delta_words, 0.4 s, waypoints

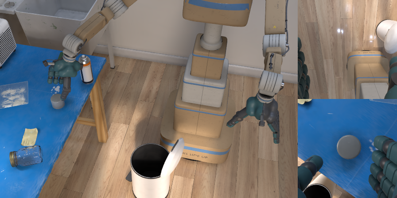R -442 1209 1205, -36 92 -15, -37 0 93, 93, tips 0 -61 180, 43 58 183, 14 58 183, -14 58 183, -43 58 183. L 440 1130 891, 0 100 0, -97 0 23, 156, tips 0 97 180, 43 -93 183, 14 -93 183, -14 -93 183, -43 -93 183. Camera 2086, 0 73 68, 100 0 0

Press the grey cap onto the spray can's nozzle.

R down 8 cw 1 open 1t500500500i500501500m500501500r500501500l500501500 L down 8 tipaway 0
